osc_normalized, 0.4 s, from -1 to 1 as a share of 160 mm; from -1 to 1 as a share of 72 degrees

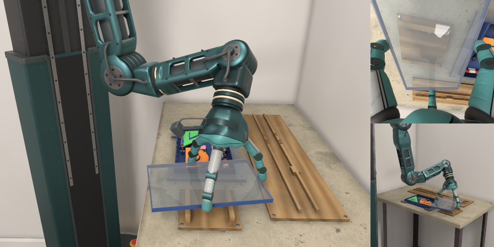R 408 41 49, 1 0 -100, -35 94 -1, 148, tips 0 -95 146, 80 46 148, -77 44 150. Base. Camera 722 -433 427, -60 69 -41, 75 66 2

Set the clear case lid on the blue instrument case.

[-0.479, 0.437, -0.003, 0.005, 0.000, 0.484, -1.00, 0.006, 0.008, 0.003, 0.004, -0.006, 0.000, 0.000, 0.000, 0.000, 0.000, 0.000, 0.000]
